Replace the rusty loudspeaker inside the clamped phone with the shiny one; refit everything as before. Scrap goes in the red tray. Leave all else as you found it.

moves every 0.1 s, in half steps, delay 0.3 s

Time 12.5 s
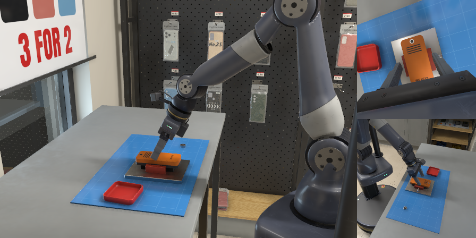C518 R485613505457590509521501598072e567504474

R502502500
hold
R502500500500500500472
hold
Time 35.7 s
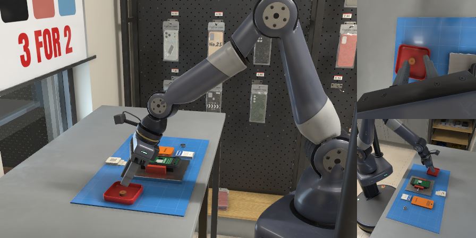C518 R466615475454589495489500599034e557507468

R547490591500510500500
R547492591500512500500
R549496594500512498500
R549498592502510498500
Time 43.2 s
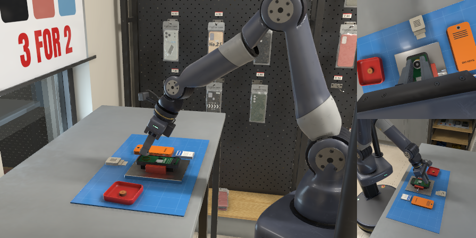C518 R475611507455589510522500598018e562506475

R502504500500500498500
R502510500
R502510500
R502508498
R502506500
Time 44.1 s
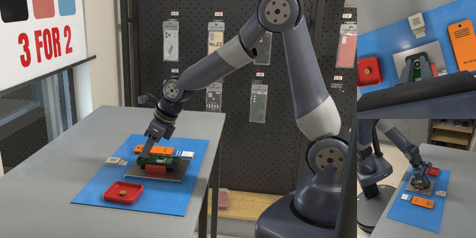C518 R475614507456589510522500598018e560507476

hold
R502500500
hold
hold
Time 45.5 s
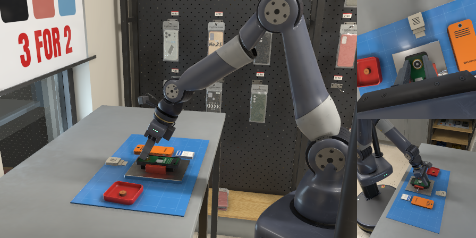C518 R474613507456589510522500598031e560507476

R416512538501498506500
R427520534501498506500
R445524525
R467524517499498504500
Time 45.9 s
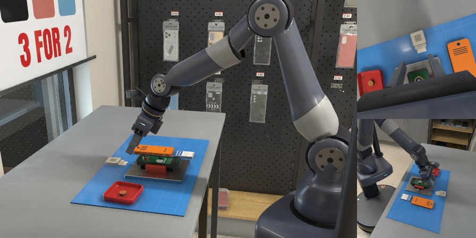C518 R460611513453588510520500598053e550513481

R482520509
R495512503
R500506500
hold
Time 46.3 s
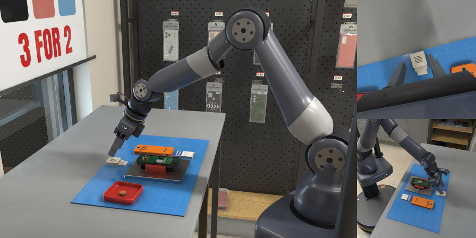C518 R449617519451587509519500598053e542519485

hold
hold
hold
R500512500
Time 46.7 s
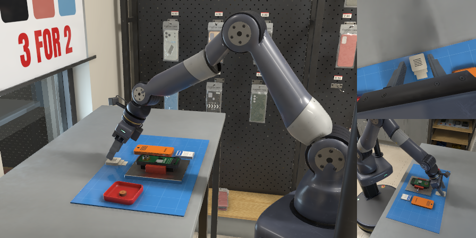C518 R449618519451586509519500598053e541520485

R496524501
R496522501
R500514500
R502506500
R502502500
hold
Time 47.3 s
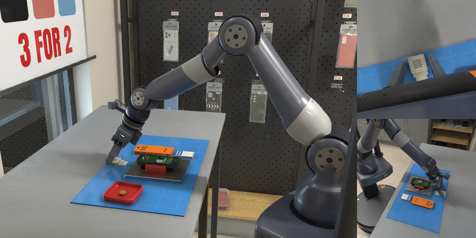C518 R448623519451586509519500598053e539522486

R502498500502500500474
hold
hold
hold
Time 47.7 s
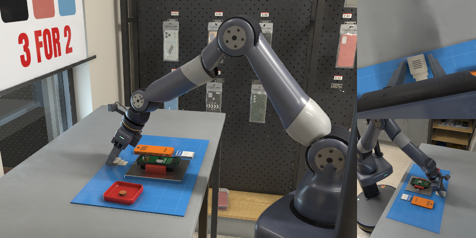C518 R447624519451586509519500598053e539522486

hold
R502494498
R502488498
R502480500
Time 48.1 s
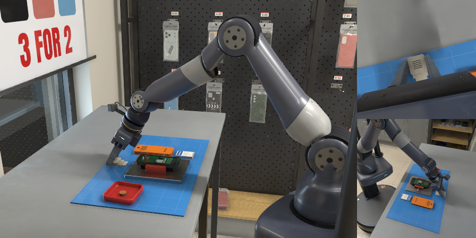C518 R447624519451586510519499598039e539522486

R504478501
R504486501
R502494500
hold
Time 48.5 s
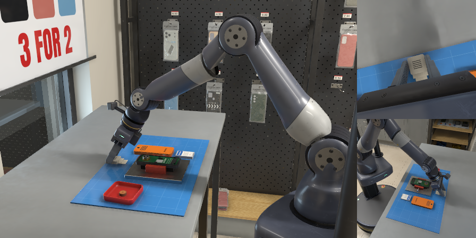C518 R447621519451586510519499598039e540521485

hold
R509482497
R517466495
R537458486
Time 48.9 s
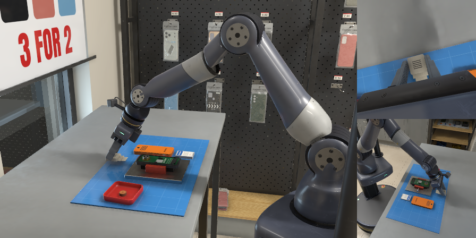C518 R448620519451586510519500598039e540521485

R555460477498502500500
R570466470
R579476467500502500500
R577486469500502500500
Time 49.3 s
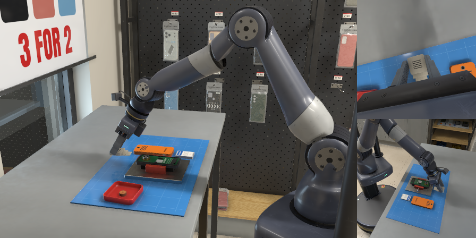C518 R454612516450586510519500598039e548514482

R566494473
R548500480
R533504487500502500500
R517506493
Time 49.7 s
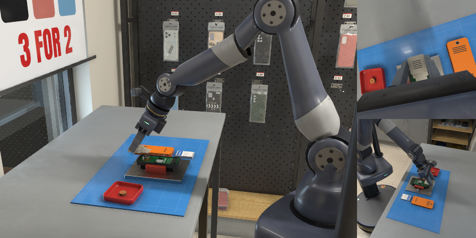C518 R470609509450586511521500598039e561507476

R509506497
hold
R502500500
hold
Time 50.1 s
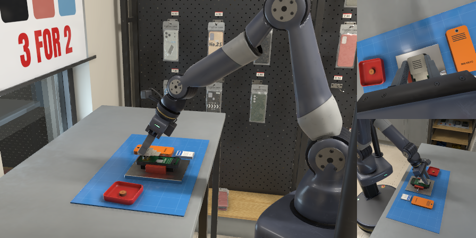C518 R475610507450586511522500598039e563505475

hold
R502504500
R502510500
R502514500
R502514500
R502512500
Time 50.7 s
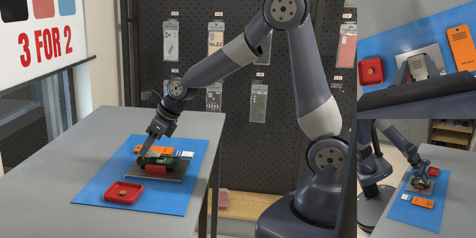C518 R475611507450586511522500598039e563506475

R502510500
R500512500498500498500
R500516500
R498524502
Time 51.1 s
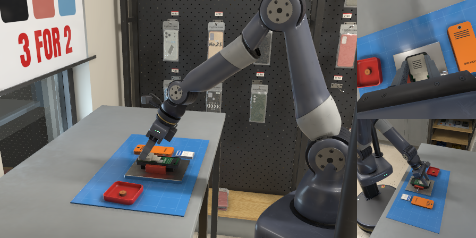C518 R475614507450586511522500598039e561507476

R496530501
R496530501499500496500
R496526501
R500514500500500498500
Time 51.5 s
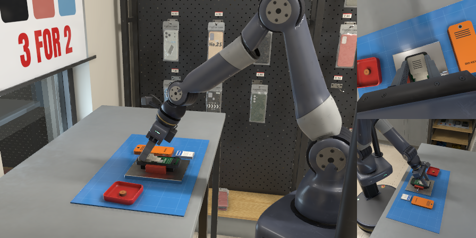C518 R475615507450586511522500598040e560507476

R502502500
R502496500500500500500
R502494500
hold
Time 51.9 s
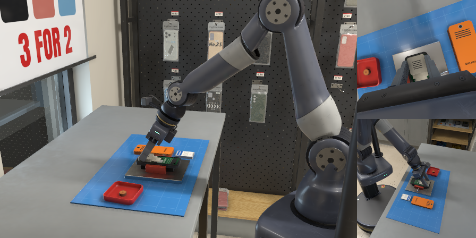C518 R475615507451586511522500598039e560507476

R502492500
hold
hold
R502492500500500500511
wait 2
R504502499
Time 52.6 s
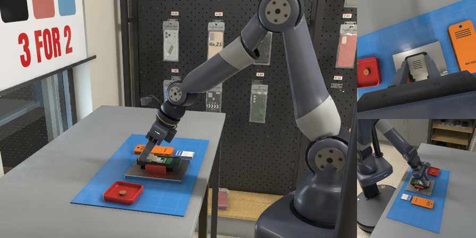C518 R475615507451586511522500598041e561507476

R504496499
R502482500
R512476510
R532480524500500498503
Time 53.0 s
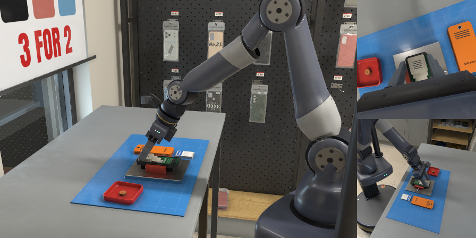C518 R475614507451586511522500598050e561506476

R554488542499500496500
R572496555499500496500
R580506563499500496500
R582512565499500496500
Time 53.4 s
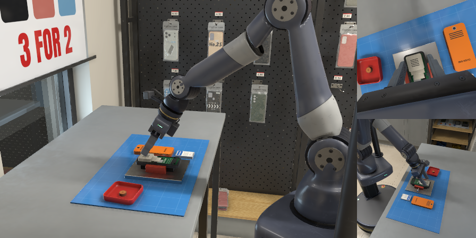C518 R479610510452587511522500598053e567504476

R576518562499500494500
R566524552
R550528539501500496500
R532528524
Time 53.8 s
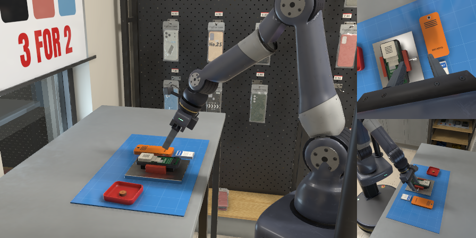C518 R496611524455589510522500598053e573503480

R516524511498500498500
R507516505
hold
R502502500
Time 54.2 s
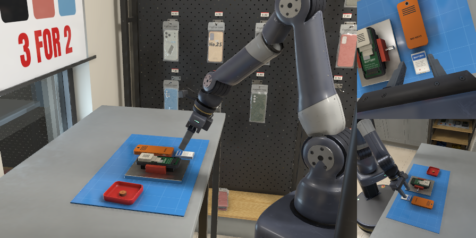C518 R506617531457590509521500598053e572505484

hold
hold
hold
R498510500
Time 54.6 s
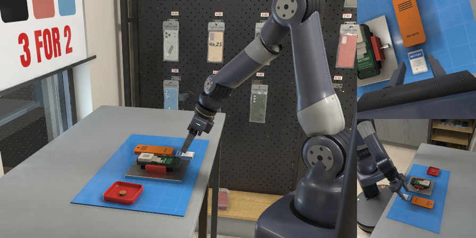C518 R506619532457590509521501598053e572505485

R494522501
R496522501
R498514502502500500500
R500508500
R502504500
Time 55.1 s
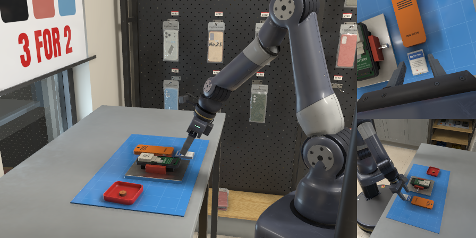C518 R505622532457590509521501598053e569506487

hold
hold
R500498500500500500480
hold
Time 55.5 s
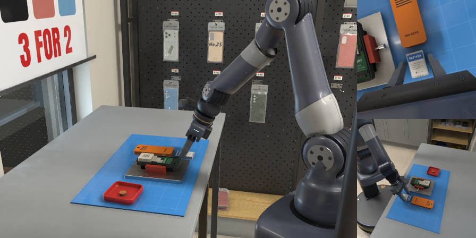C518 R505624532457590509521500598053e569507488

hold
hold
hold
R502494500500500500493
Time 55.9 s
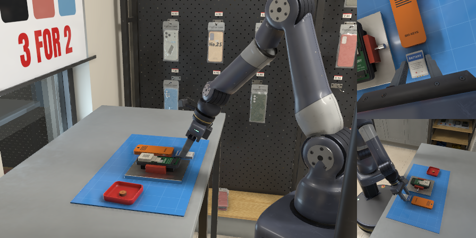C518 R505624532457590509521500598040e569507488

R502488500500500500504
R502482500
R502480498
R502486498
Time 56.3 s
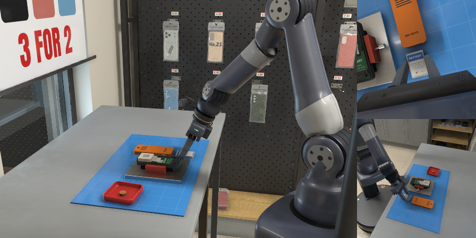C518 R505623532457590509521500598039e569506487

hold
hold
hold
hold
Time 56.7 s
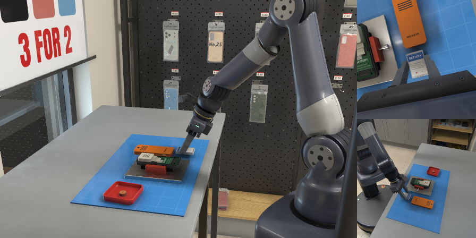C518 R505620532457590509521500598039e571505486

hold
R497482493
R493466484
R482458464
R471460444
R462468428
R459478420
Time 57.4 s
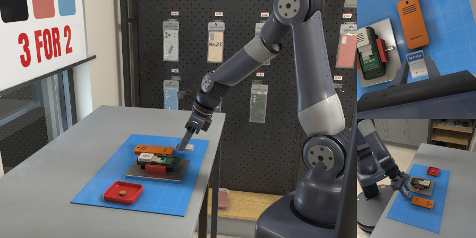C518 R503614528457590509521500598039e573504481

R462488424
R467494435
R474500451
R483504467500502500500
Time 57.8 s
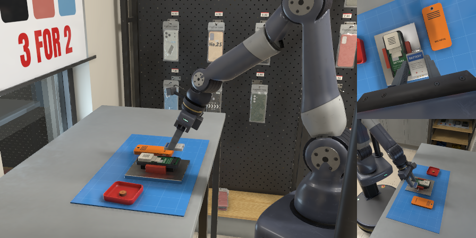C518 R494609512458590510521500598039e574502474

R493506483
R497506493
hold
hold
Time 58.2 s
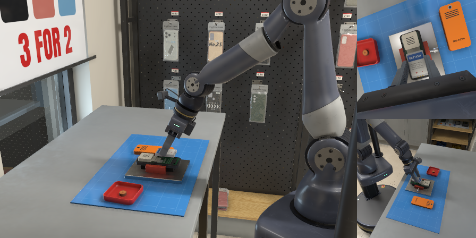C518 R490610504458590510522500598039e573502472

hold
R502504500
R502510500
R502512500
R502512500
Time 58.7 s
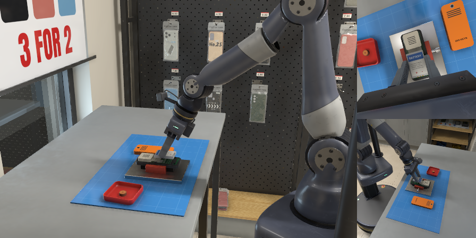C518 R489611504458590510522500598039e572502472

R500508500
R500506500
R502506500
R502508500
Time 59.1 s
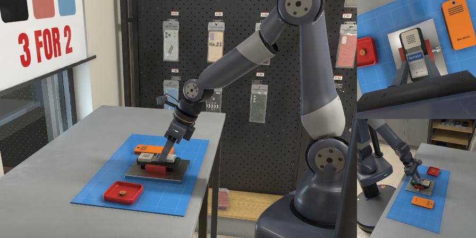C518 R489614504458590510522500598039e570503473

hold
R502502500
hold
hold
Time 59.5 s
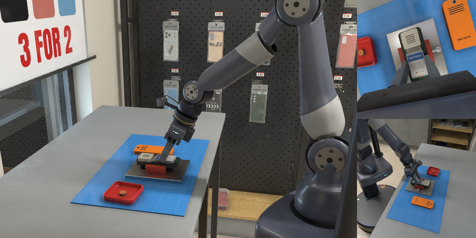C518 R489615504457590510522500598039e570503473

R502502500500500500511
hold
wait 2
R502492500
R502482500
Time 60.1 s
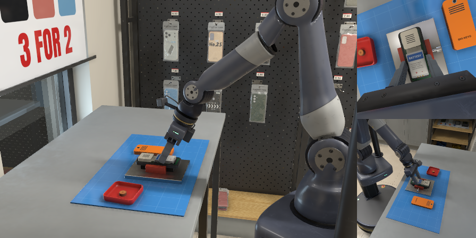C518 R489615504457590510522500598050e569503473

R498476512500500502522
R493478531
R486484556500500502500
R480494578500500502500
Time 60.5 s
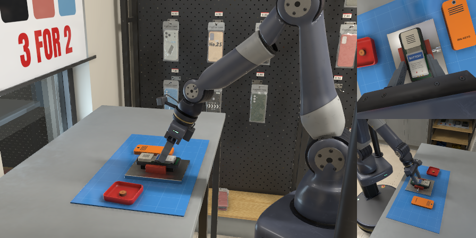C518 R489613504457590510522500598050e571503472

R478502590500500502500
R476508591501500504500
R479514584
R483520572502500502500
